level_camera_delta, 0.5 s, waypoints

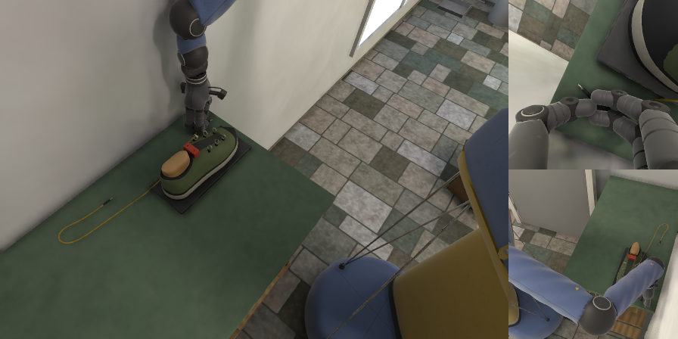R -130 790 684, 0 100 -1, -25 -1 -97, 0, tips 0 -7 158, 15 6 160, -15 4 159. Base. Camera 792, 4 84 54, 100 -5 0

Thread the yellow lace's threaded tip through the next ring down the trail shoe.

R494477492500499500500t500503499i500497499m500500500 B500500500
